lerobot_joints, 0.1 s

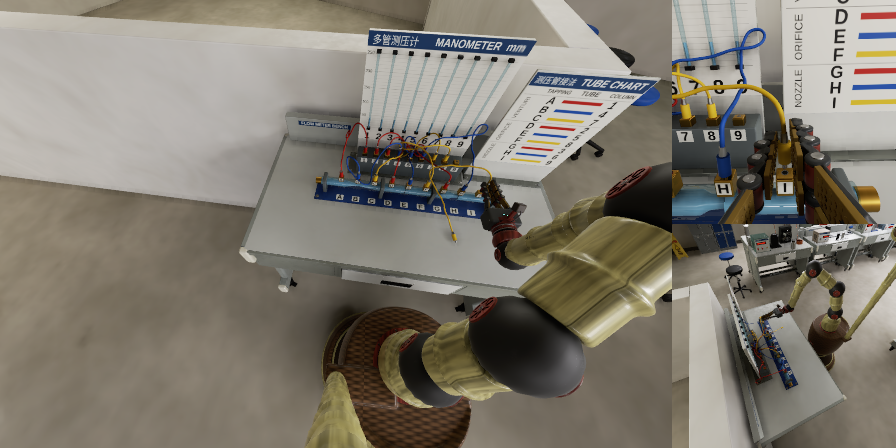R joints 44 15 33 116 137 71 10, 601 -296 132, 99 -5 -12, -5 -100 2, 12. Torso joints 86. Base. Camera 42 194 761, 49 5 -87, 10 -100 0
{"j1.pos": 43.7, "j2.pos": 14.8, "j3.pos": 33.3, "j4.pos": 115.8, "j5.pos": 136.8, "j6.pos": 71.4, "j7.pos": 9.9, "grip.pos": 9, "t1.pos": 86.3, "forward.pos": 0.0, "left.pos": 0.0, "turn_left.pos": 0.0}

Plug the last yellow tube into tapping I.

{"j1.pos": 43.6, "j2.pos": 15.4, "j3.pos": 33.8, "j4.pos": 115.5, "j5.pos": 137.1, "j6.pos": 71.9, "j7.pos": 9.3, "grip.pos": 0, "t1.pos": 86.3, "forward.pos": 0.2, "left.pos": 0.0, "turn_left.pos": 0.0}
